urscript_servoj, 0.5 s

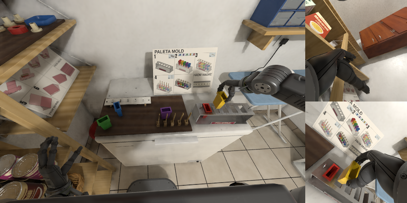R joints 80 87 -82 121 65 -59 42, 473 -366 194, 1 1 -100, 100 -2 0, 54, tips 12 6 105, 20 73 106, 6 73 105, -8 34 48, -18 34 43. L joints -61 8 12 135 16 53 21, 262 269 215, 99 -15 6, 1 -30 -95, 81, tips 13 10 103, 18 -89 104, 3 -90 105, -11 -90 102, -24 -88 86. Torso joints 773. Base. Head -3 50. Camera 127 -5 589, 64 -3 -77, -5 -100 0
servoj([1.3930, 1.5134, -1.4310, 2.1035, 1.1302, -1.0222, 0.7392]) # right
rq_move(83) # right
set_thumb([0.012, 0.006, 0.105]) # right
set_index([0.020, 0.073, 0.106]) # right
set_middle([0.006, 0.073, 0.105]) # right
set_ring([-0.008, 0.034, 0.048]) # right
set_little([-0.018, 0.034, 0.043]) # right
servoj([-1.0665, 0.1329, 0.2111, 2.3551, 0.2768, 0.9296, 0.3602]) # left
rq_move(0) # left
set_thumb([0.013, 0.010, 0.103]) # left
set_index([0.018, -0.089, 0.104]) # left
set_middle([0.003, -0.090, 0.105]) # left
set_ring([-0.011, -0.090, 0.102]) # left
set_little([-0.024, -0.088, 0.086]) # left
set_torso([0.773])
set_base([0.000, 0.000, 0.0000])
set_head([-0.0501, 0.8804])

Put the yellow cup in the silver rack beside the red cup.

servoj([1.3676, 1.5255, -1.4446, 2.0854, 1.1041, -0.9899, 0.7431]) # right
rq_move(129) # right
set_thumb([0.014, 0.022, 0.104]) # right
set_index([0.019, 0.065, 0.106]) # right
set_middle([0.005, 0.065, 0.104]) # right
set_ring([-0.008, 0.035, 0.047]) # right
set_little([-0.018, 0.035, 0.043]) # right
set_base([0.000, 0.000, 0.0004])
set_head([-0.0474, 0.8804])
